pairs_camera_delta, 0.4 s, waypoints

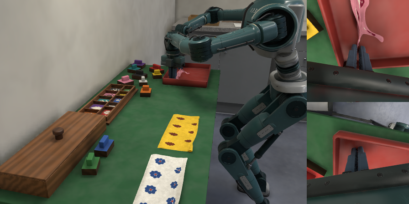R 156 -203 1660, 0 92 39, 98 -7 16, 4. L 97 -115 1456, 1 92 40, 85 20 -49, 7. Base. Camera 490, 0 -92 -40

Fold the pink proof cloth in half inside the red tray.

R: position x=+0 y=+0 z=+0 rotation rx=+0.0 ry=+0.1 rz=+0.0 grip=+13 | L: position x=+0 y=+0 z=+0 rotation rx=+0.0 ry=-0.1 rz=+0.1 grip=+10
